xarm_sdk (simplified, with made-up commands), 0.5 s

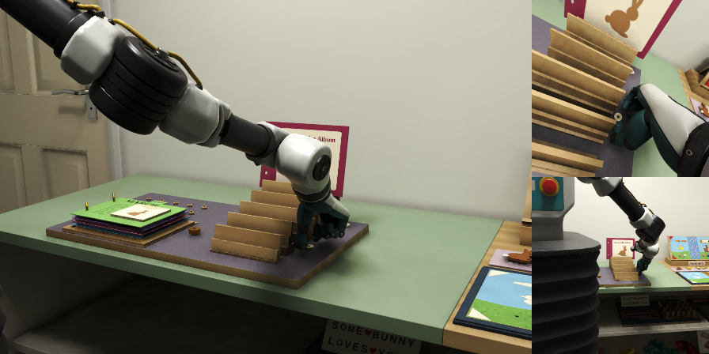R 361 -620 23, 8 18 -98, 91 -40 0, 16, tips 17 25 107, 17 68 107, 6 44 74, -10 40 66, -22 39 60. Base. Camera -675 -757 400, 95 20 -23, 20 -98 -1
arm.set_servo_cartesian([361.5, -620.1, 23.1, -179.9, -11.4, 66.1])
arm.set_gripper_position(139)
arm.move_thumb(17.1, 25.3, 106.6)
arm.move_index(17.1, 68.4, 107.4)
arm.move_middle(6.4, 43.5, 74.4)
arm.move_ring(-10.1, 40.4, 66.1)
arm.move_little(-21.5, 39.0, 59.6)
base.move(0.0, 0.0, 0.0)

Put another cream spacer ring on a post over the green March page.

arm.set_servo_cartesian([362.3, -618.6, 13.8, -179.9, -11.4, 66.1])
arm.move_thumb(17.0, 24.8, 106.3)
arm.move_index(16.8, 68.5, 107.4)
arm.move_middle(6.6, 43.5, 74.3)
arm.move_ring(-9.7, 40.4, 66.0)
arm.move_little(-21.1, 38.6, 59.8)
base.move(0.2, 0.1, 0.0)
